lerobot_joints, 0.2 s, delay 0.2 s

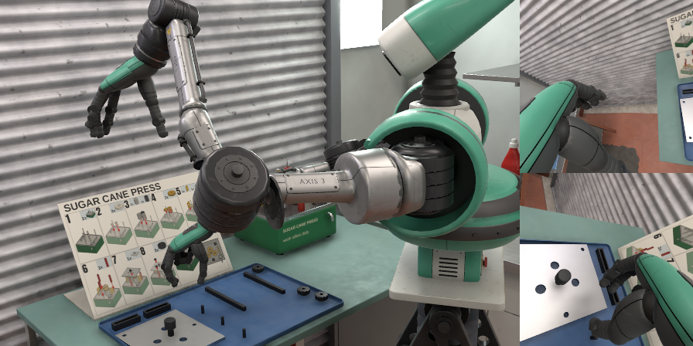R joints 59 31 -74 87 40 -58 42, 551 -47 121, -1 1 -100, 95 32 0, 44, tips 15 18 125, 24 76 125, 6 76 126, -10 40 66, -21 40 59. L joints 89 41 -44 95 62 -109 38, 505 207 526, 0 0 -100, -100 0 0, 96, tips 15 12 123, 21 -106 124, 4 -106 125, -13 -107 122, -28 -104 102. Torso joints 447. Base. Camera -77 1163 739, 33 -91 -26, -94 -33 -4
{"right_j1.pos": 58.7, "right_j2.pos": 30.5, "right_j3.pos": -73.7, "right_j4.pos": 87.4, "right_j5.pos": 40.3, "right_j6.pos": -58.1, "right_j7.pos": 41.8, "right_grip.pos": 46, "right_thumb_x.pos": 14.9, "right_thumb_y.pos": 17.6, "right_thumb_z.pos": 124.6, "right_index_x.pos": 23.6, "right_index_y.pos": 76.3, "right_index_z.pos": 125.5, "right_middle_x.pos": 6.0, "right_middle_y.pos": 76.5, "right_middle_z.pos": 125.6, "right_ring_x.pos": -10.1, "right_ring_y.pos": 39.9, "right_ring_z.pos": 65.9, "right_little_x.pos": -21.2, "right_little_y.pos": 39.6, "right_little_z.pos": 59.2, "left_j1.pos": 88.9, "left_j2.pos": 40.9, "left_j3.pos": -44.3, "left_j4.pos": 95.2, "left_j5.pos": 62.4, "left_j6.pos": -108.8, "left_j7.pos": 38.3, "left_grip.pos": 100, "left_thumb_x.pos": 15.1, "left_thumb_y.pos": 12.0, "left_thumb_z.pos": 123.1, "left_index_x.pos": 21.1, "left_index_y.pos": -105.7, "left_index_z.pos": 124.2, "left_middle_x.pos": 4.0, "left_middle_y.pos": -106.2, "left_middle_z.pos": 125.3, "left_ring_x.pos": -12.5, "left_ring_y.pos": -106.9, "left_ring_z.pos": 121.5, "left_little_x.pos": -28.1, "left_little_y.pos": -104.4, "left_little_z.pos": 102.2, "t1.pos": 446.7, "forward.pos": 0.0, "left.pos": 0.0, "turn_left.pos": 0.0}

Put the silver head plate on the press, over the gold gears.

{"right_j1.pos": 57.7, "right_j2.pos": 15.8, "right_j3.pos": -75.1, "right_j4.pos": 73.1, "right_j5.pos": 31.6, "right_j6.pos": -58.3, "right_j7.pos": 49.3, "right_grip.pos": 48, "right_thumb_x.pos": 15.0, "right_thumb_y.pos": 17.2, "right_thumb_z.pos": 124.6, "right_index_x.pos": 23.6, "right_index_y.pos": 76.5, "right_index_z.pos": 125.5, "right_middle_x.pos": 6.0, "right_middle_y.pos": 77.4, "right_middle_z.pos": 125.6, "right_ring_x.pos": -10.1, "right_ring_y.pos": 39.8, "right_ring_z.pos": 65.8, "right_little_x.pos": -20.9, "right_little_y.pos": 39.6, "right_little_z.pos": 59.3, "left_j1.pos": 89.0, "left_j2.pos": 40.8, "left_j3.pos": -44.3, "left_j4.pos": 95.2, "left_j5.pos": 62.4, "left_j6.pos": -108.9, "left_j7.pos": 38.4, "left_grip.pos": 100, "left_thumb_x.pos": 15.1, "left_thumb_y.pos": 12.0, "left_thumb_z.pos": 123.1, "left_index_x.pos": 21.1, "left_index_y.pos": -105.7, "left_index_z.pos": 124.2, "left_middle_x.pos": 4.0, "left_middle_y.pos": -106.2, "left_middle_z.pos": 125.3, "left_ring_x.pos": -12.5, "left_ring_y.pos": -106.9, "left_ring_z.pos": 121.5, "left_little_x.pos": -28.1, "left_little_y.pos": -104.4, "left_little_z.pos": 102.2, "t1.pos": 446.7, "forward.pos": 0.0, "left.pos": 0.0, "turn_left.pos": 0.0}
